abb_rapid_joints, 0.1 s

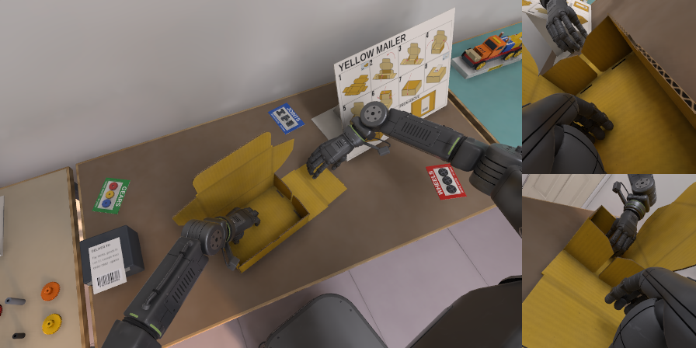R joints 28 48 -41 72 110 -67 -90, 477 -260 38, 3 25 -97, 13 96 25, 62, tips 13 3 105, 18 77 106, 3 79 106, -10 80 102, -23 81 89. L joints 56 31 -89 85 81 -38 -32, 467 24 14, -1 -1 -100, -20 98 0, 57, tips 12 -4 104, 18 -75 106, 3 -72 105, -11 -74 102, -23 -76 91. Torso joints 773. Base. Camera 245 107 793, 39 -25 -89, -58 -81 -3
T_ROB_R: MoveAbsJ [28.3,48.3,-40.8,72.1,110.5,-66.8,-89.7], vmax, fine, tool0;
T_ROB_R: g_MoveTo 62.0;
T_ROB_R: Set_thumb [12.9,3.3,104.9];
T_ROB_R: Set_index [17.8,77.2,106.5];
T_ROB_R: Set_middle [3.4,78.8,105.5];
T_ROB_R: Set_ring [-10.4,79.5,102.0];
T_ROB_R: Set_little [-23.0,80.7,89.3];
T_ROB_L: MoveAbsJ [55.7,30.9,-89.3,85.2,81.1,-37.6,-31.6], vmax, fine, tool0;
T_ROB_L: g_MoveTo 56.9;
T_ROB_L: Set_thumb [12.0,-4.4,104.5];
T_ROB_L: Set_index [17.9,-75.5,105.7];
T_ROB_L: Set_middle [3.4,-72.4,104.6];
T_ROB_L: Set_ring [-10.8,-74.0,102.1];
T_ROB_L: Set_little [-23.3,-76.0,91.4];
Set_torso [773.4];
Set_base [0.0,0.0,0.0];

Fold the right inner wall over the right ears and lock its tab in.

T_ROB_R: MoveAbsJ [25.3,48.0,-37.8,69.4,113.8,-64.7,-92.9], vmax, fine, tool0;
T_ROB_R: g_MoveTo 53.1;
T_ROB_R: Set_thumb [12.9,6.3,104.9];
T_ROB_R: Set_index [17.8,70.2,105.5];
T_ROB_R: Set_middle [3.4,73.8,105.5];
T_ROB_R: Set_ring [-10.4,74.5,102.0];
T_ROB_R: Set_little [-23.0,72.8,91.3];
T_ROB_L: MoveAbsJ [54.9,30.4,-89.5,83.9,81.6,-37.1,-32.8], vmax, fine, tool0;
T_ROB_L: g_MoveTo 56.3;
T_ROB_L: Set_thumb [13.6,-5.2,104.7];
T_ROB_L: Set_index [18.4,-75.1,105.4];
T_ROB_L: Set_middle [3.5,-73.5,105.6];
T_ROB_L: Set_ring [-10.9,-74.1,102.0];
T_ROB_L: Set_little [-23.6,-75.9,91.5];
Set_base [0.0,-0.1,0.0];
